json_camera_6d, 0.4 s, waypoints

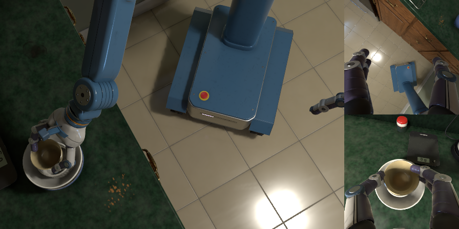R -301 94 928, -61 59 53, -63 -77 12, 59, tips 0 -43 146, 12 25 145, -12 42 147. L 345 24 751, -32 51 80, -88 -47 -5, 126, tips 0 75 145, 12 -74 147, -12 -74 147. Camera 1068, 0 -29 -96
{"right": {"position": [-0.301, 0.094, 0.928], "rotation": [-0.476, 0.262, -0.840, -0.631, -0.766, 0.119], "gripper": 0.059, "thumb": [0.000, -0.043, 0.146], "index": [0.012, 0.025, 0.145], "middle": [-0.012, 0.042, 0.147]}, "left": {"position": [0.345, 0.024, 0.751], "rotation": [-0.344, 0.720, -0.603, -0.883, -0.466, -0.052], "gripper": 0.126, "thumb": [0.000, 0.075, 0.145], "index": [0.012, -0.074, 0.147], "middle": [-0.012, -0.074, 0.147]}}

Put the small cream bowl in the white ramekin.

{"right": {"position": [-0.302, 0.105, 0.966], "rotation": [-0.476, 0.261, -0.840, -0.630, -0.767, 0.119], "gripper": 0.046, "thumb": [0.000, -0.032, 0.145], "index": [0.012, 0.024, 0.145], "middle": [-0.012, 0.026, 0.145]}, "left": {"position": [0.345, 0.024, 0.751], "rotation": [-0.344, 0.721, -0.601, -0.883, -0.466, -0.053], "gripper": 0.126, "thumb": [0.000, 0.075, 0.145], "index": [0.012, -0.074, 0.147], "middle": [-0.012, -0.074, 0.147]}}
